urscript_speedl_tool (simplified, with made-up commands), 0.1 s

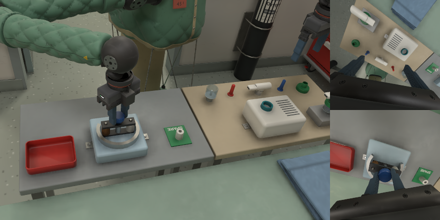R -53 645 638, 0 100 0, 68 0 73, 32. L 510 500 850, 0 100 0, -80 0 -60, 110. Camera 752, 8 68 72, 99 -12 0

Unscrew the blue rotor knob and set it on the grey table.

right: speedl(in_tool([-0.004, 0.004, 0.001, 0.04, 0.00, -2.09]), a=5)
right: rq_move(203)
left: speedl(in_tool([0.000, 0.000, 0.000, 0.00, 0.00, 0.00]), a=5)
left: rq_move(0)
